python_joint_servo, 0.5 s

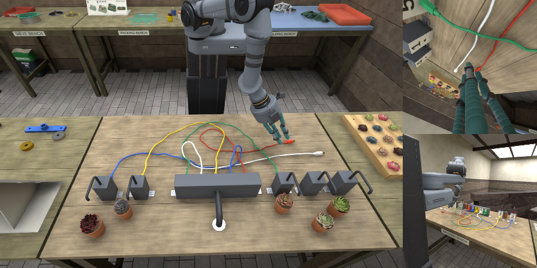R joints 22 -56 63 114 -34 -39 102, 510 285 89, 14 56 -82, -18 -80 -58, 28. Torso joints 906. Base. Camera 1082 -66 719, -69 2 -72, 3 100 0
arm.servo_j([0.381, -0.976, 1.106, 1.995, -0.597, -0.680, 1.777])
arm.gripper.move(0.028)
torso.move(0.906)
base.move(0.000, 0.000, 0.000)

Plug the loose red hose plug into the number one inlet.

arm.servo_j([0.241, -0.768, 1.163, 1.877, -1.136, -0.674, 1.909])
